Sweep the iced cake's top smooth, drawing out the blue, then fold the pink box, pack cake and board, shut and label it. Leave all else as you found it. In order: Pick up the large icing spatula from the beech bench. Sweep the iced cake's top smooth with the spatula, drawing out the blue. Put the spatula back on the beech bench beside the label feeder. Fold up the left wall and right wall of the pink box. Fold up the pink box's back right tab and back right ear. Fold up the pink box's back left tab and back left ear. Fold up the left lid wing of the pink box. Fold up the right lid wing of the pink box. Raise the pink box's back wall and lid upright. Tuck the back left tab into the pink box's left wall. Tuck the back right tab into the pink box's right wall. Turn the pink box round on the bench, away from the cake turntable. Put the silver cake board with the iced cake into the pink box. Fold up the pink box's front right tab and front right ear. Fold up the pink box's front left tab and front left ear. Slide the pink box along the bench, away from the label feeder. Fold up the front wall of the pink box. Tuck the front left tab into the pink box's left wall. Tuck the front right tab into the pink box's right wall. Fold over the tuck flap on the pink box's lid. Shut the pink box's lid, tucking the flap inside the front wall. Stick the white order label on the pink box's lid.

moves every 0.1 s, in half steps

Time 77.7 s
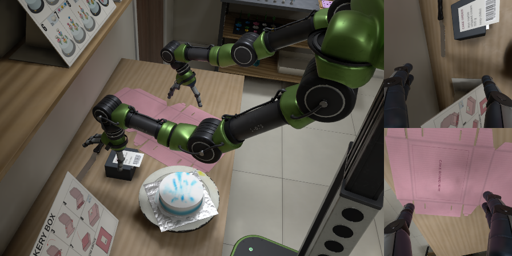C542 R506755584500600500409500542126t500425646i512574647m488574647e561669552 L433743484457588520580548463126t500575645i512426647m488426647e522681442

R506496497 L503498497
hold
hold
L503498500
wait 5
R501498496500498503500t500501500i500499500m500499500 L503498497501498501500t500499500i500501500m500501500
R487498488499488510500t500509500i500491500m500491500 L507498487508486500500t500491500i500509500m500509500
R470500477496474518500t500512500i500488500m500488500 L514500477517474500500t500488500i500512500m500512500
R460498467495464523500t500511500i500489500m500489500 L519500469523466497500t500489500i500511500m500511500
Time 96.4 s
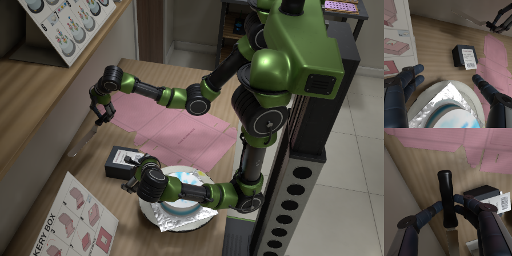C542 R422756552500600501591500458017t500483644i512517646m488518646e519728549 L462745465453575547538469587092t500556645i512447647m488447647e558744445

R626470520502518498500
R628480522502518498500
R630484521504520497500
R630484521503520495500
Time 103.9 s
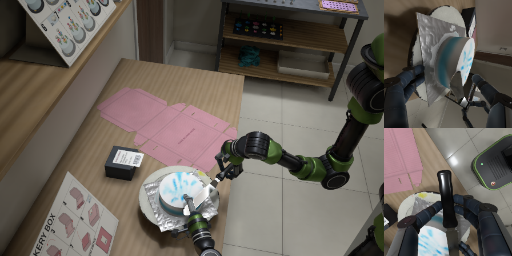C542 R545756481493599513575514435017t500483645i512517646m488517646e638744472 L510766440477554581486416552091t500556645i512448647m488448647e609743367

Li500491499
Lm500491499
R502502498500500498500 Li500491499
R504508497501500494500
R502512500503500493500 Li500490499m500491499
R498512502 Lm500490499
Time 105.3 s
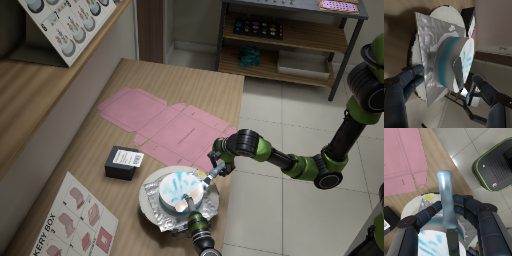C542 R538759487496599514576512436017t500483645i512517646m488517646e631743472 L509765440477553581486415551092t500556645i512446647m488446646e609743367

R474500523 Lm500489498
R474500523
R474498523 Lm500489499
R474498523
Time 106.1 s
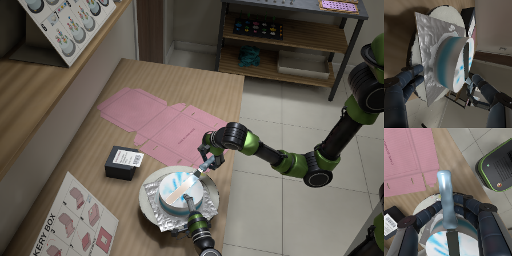C542 R529759494496599514576512436017t500483645i512517646m488517646e623742473 L509765440477553581486415551093t500556645i512446646m488446647e609743367

R473500521
R473500521
R474498523
R474498523 Li500489499m500489498
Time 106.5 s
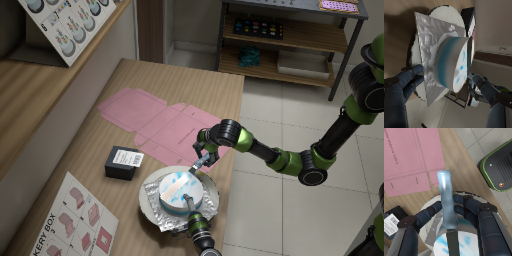C542 R524759498496599514575512436017t500482645i512517646m488517646e619741474 L509765440477553581486415551093t500556645i512446646m488446647e609743367

R474498523
R474498523
R474500523
R474500523
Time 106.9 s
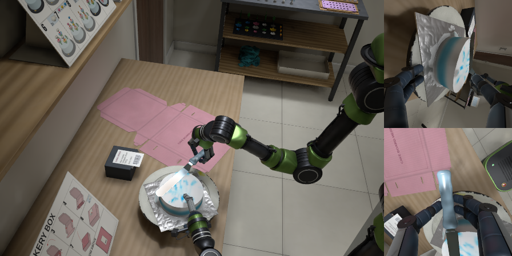C542 R520759502496599514576512436017t500482645i512517646m488517646e614740475 L509765440477553581486415551093t500556645i512446647m488446647e609743367

R474498523
R476498523
R476498523
R474500523
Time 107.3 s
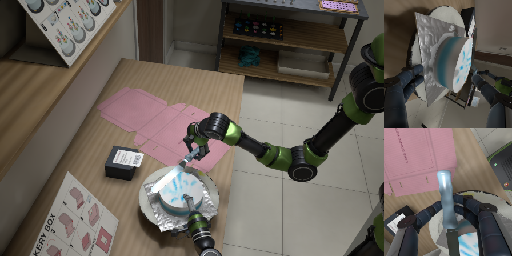C542 R515759506496599514575512436017t500482645i512517646m488517646e610739477 L509765440477553581486415552093t500556645i512446647m488446647e609743367

R474500523
R474498523
R477500519495500495500
R480498512487500486500 Li500489498
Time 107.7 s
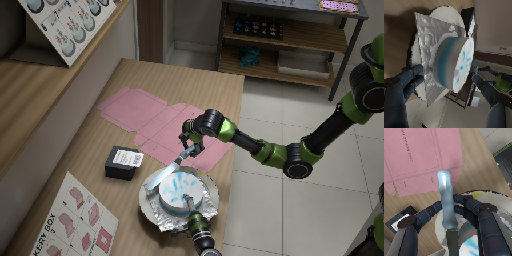C542 R511759510496599513576511436017t500482645i512517646m488517646e606737478 L509765440477553581486415552093t500556645i512446647m488446647e609743367

R485498507479500475500
R489498504474502470500
R500498498477502476500
R516496485485500484500
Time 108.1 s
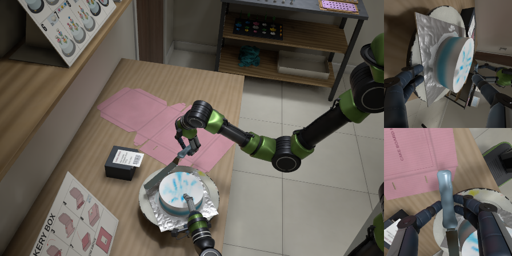C542 R509760511511599501575492435017t500482645i512517646m488517646e596732482 L509765440477553581486415552093t500556645i512446647m488446647e609743367

R532496474
R540498466
R542498464
R542498464
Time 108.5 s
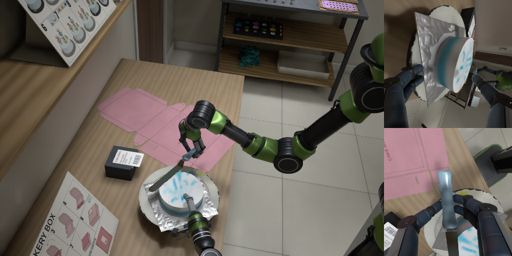C542 R515759506514599498575488435017t500482645i512517646m488517645e599734481 L510765440477553581486415552093t500556645i512446647m488446647e609743367

R542500464
R542500464
R542500464
R542500464
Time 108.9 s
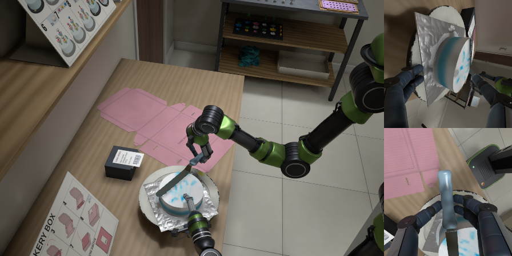C542 R522759500514599498575488435017t500482645i512517646m488517645e605737478 L509765440477553581486415552093t500556645i512446647m488446647e609743367

R535500469
Lm500489497
hold
hold
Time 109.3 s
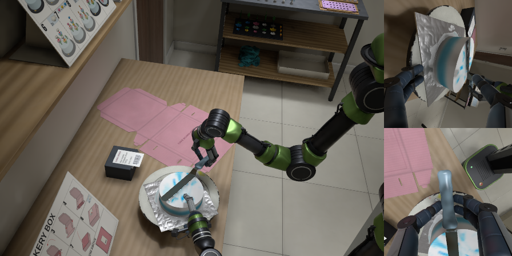C542 R526759496514599498575488435017t500482645i512517646m488517645e609738477 L510765440477553581486415551093t500556645i512446647m488446646e609743367

Lm500489498
hold
R504498497
R516498487 Li500489497
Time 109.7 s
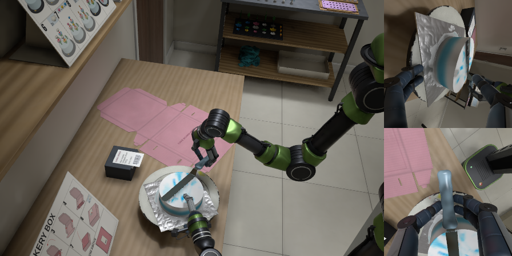C542 R526759496514599498575488435017t500482645i512517646m488517645e609738477 L509765440477553581486415552093t500556645i512446647m488445646e609743367

R528498476 Lm500490499
R537500469
R542500466
R542500464
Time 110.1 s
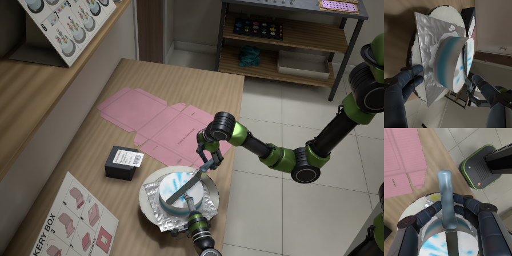C542 R531759492514599498575488435017t500482645i512517646m488517645e614740475 L510765440477553581486415552093t500556645i512445646m488446646e609743367

R542500464 Li500490499
R542500464 Lm500490499
R542500464
R542498464 Lm500490500
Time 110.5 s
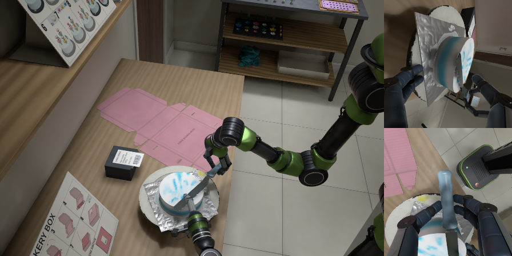C542 R538760486514599498575488435017t500482645i512517646m488517645e620742473 L509765440477553581486415552093t500556645i512445646m488446646e609743367

R542500464
R542500466 Li500490499
R540500466502500500500
R532498476510500508500 Li500491499
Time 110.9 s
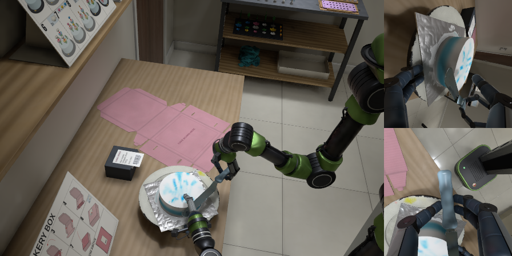C542 R545760480514599498575488435017t500482645i512517646m488517645e627743472 L510765440477554581486416552093t500556645i512445646m488446647e609743367

R523496483517500517500
R517496491525500526500 Lm500490498
R509494496525498528500
R496496509518498521500 Li500491499
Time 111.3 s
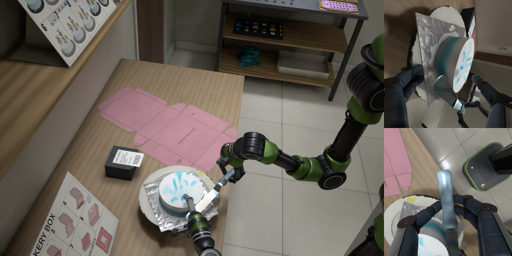C542 R548759478502599510576505435017t500482645i512517646m488517645e636744472 L509765440477554581486416552093t500556645i512446647m488446647e609743367

R478496522
R465498531
R460500534
R460500536
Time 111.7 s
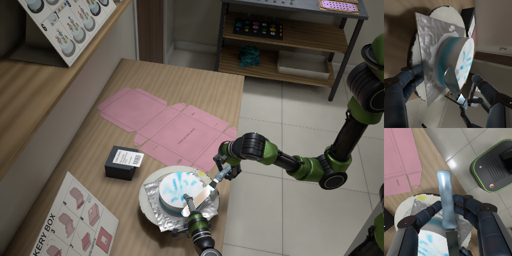C542 R543759482497599514576511436017t500482645i512517646m488517645e635744472 L509765440477554581486416552093t500556645i512445647m488446647e609743367

R460500536
R462498536 Lm500490497
R460498536 Li500491499
R462498536
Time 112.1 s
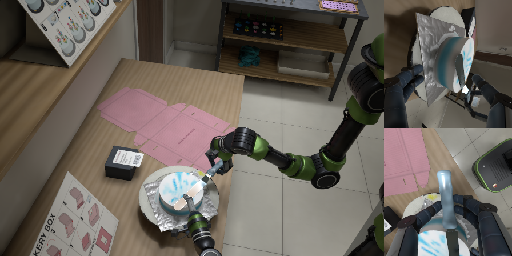C542 R536759488497599514576511436017t500482645i512517646m488517645e629743472 L509765440477554581486416552093t500556645i512446647m488446646e609743367

R460498534 Lm500490498
R460500534
R460500534 Lm500490499
R462500536
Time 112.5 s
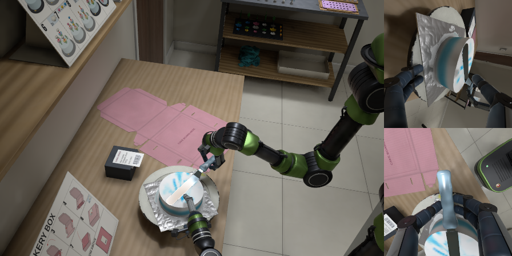C542 R529759494497599514576511436017t500482645i512517646m488517645e622742473 L509765440477554581486416552093t500556645i512446647m488445646e609743367

R460498536
R460498536
R460498536
R460500534 Lm500491499
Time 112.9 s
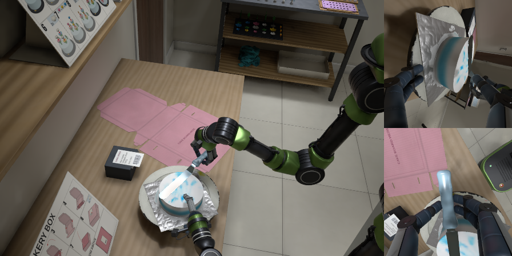C542 R522759500497599514576511436017t500482645i512517646m488517645e616740475 L509765440477554581486416552093t500556645i512446647m488445646e609743367

R460500534 Li500492499
R460498534
R460498536502500502500
R460498536
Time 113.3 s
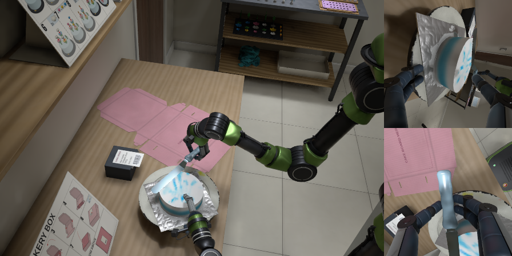C542 R515759506497599514576512436017t500482645i512517646m488517645e610738477 L509765440477554581486416552093t500556645i512446647m488446646e609743367

R461498534498500500500
R461484534488500500500
R463472533477500498500t500519493i500483493 Lm500491500
R462466536469498498500
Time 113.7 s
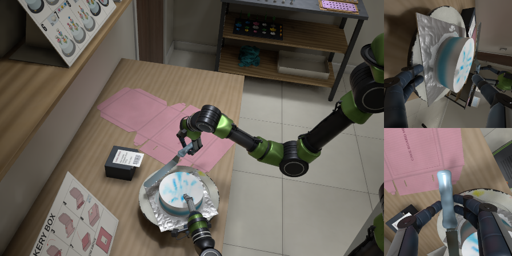C542 R509757512497600509576508435017t500482645i512517645m488517645e602735480 L509765440477554581486416552093t500556645i512446647m488446646e609743367

R460468538465498498500
R457472543463498499500
R459476542465498498500
R471484532475498498500
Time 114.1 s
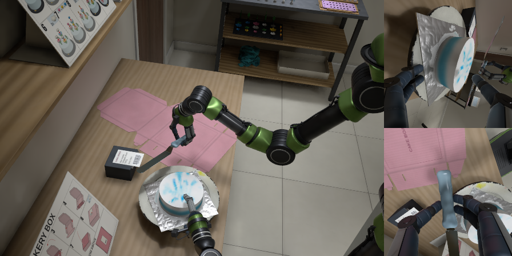C542 R502753518499599488577493436017t500482645i512516645m488517645e592729488 L510765440477554581486416552093t500556645i512446647m488446647e609743367

R485490517
Lm500491498
hold
hold
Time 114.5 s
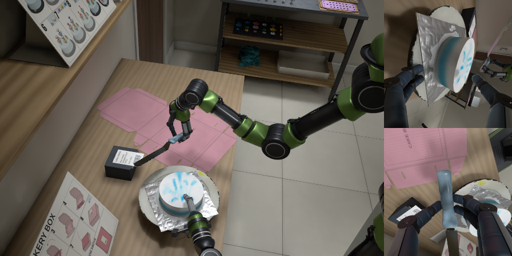C542 R500752520499598483577489437017t500482645i512516645m488517645e589726491 L509765440477554581486416552093t500556645i512446647m488446647e609743367

hold
R487496462505494505500 L498508498502504500500
R474494424510486510500 L491508498502510500500
R462492391513480514500 L481510497502520500500
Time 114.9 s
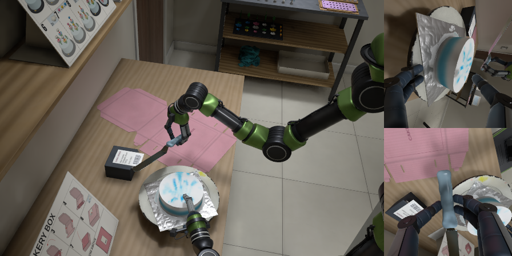C542 R497751513497599486580494440017t500482645i512516645m488517645e589727489 L509765440480554582487416553093t500556645i512446647m488446647e607743367

R458492382515480516500 L473510495502528500500
R457492380515478516500 L464510494502534500500
R458492384515478514500 L461510497502538500500
R458492384513478514500 L459510499502540500500
